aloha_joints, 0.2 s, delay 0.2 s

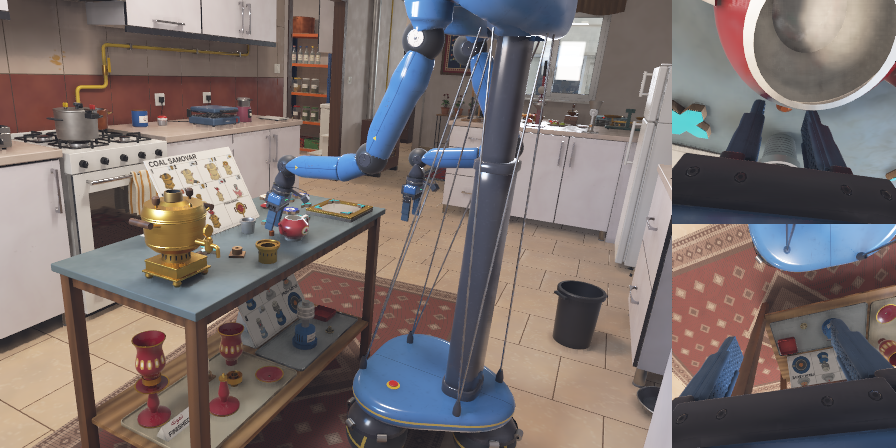R joints -12 -35 118 -1 -81 12, 208 -188 801, 5 0 -100, 0 100 0, 94. L joints 0 15 69 -4 -70 15, 560 225 791, 25 6 -97, -23 97 0, 40. Torso joints 747. Base. Camera -482 1566 1330, 48 -82 -30, -86 -52 5
[-0.008, 0.254, 1.206, -0.062, -1.220, 0.254, 0.43, -0.214, -0.610, 2.062, -0.011, -1.414, 0.216, 1.00, 0.747, 0.000, 0.000, 0.000]

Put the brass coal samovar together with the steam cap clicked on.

[-0.006, 0.278, 1.096, -0.064, -1.132, 0.258, 0.43, -0.214, -0.611, 2.063, -0.011, -1.413, 0.216, 1.00, 0.747, 0.000, 0.000, 0.000]
